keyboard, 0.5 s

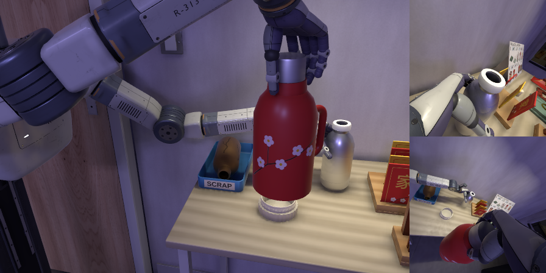R 126 174 571, 0 100 0, 65 0 76, 55, tips 15 12 124, 21 82 125, 4 83 125, -13 75 121, -28 78 110. L 386 514 965, 62 57 -54, -65 0 -76, 96, tips 15 18 120, 21 -112 121, 4 -112 122, -12 -113 119, -28 -110 98. Base. Camera 1430, -2 43 90, 100 5 0

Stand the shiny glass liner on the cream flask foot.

R> x15 L> x16 thumb 0 -9 2 index 0 13 2 middle 0 16 1 ring 0 16 2 little 0 11 6
